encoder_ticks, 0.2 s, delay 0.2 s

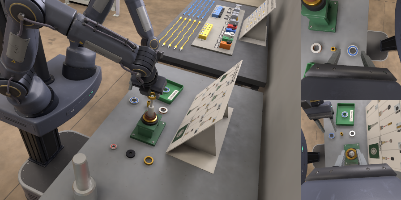R joints -24 35 -10 88 18 55 96, 496 3 205, 1 50 -87, 100 0 0, 35. L joints -13 31 -30 122 40 40 43, 369 163 66, 0 -50 -87, -100 0 0, 65. Torso joints 482. Base. Camera 715 -659 747, -25 73 -64, 92 38 8
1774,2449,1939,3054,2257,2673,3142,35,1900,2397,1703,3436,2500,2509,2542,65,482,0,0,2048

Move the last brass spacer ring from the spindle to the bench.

1810,2412,1924,2997,2244,2773,3122,0,1956,2419,1673,3319,2453,2613,2543,65,482,0,0,2048
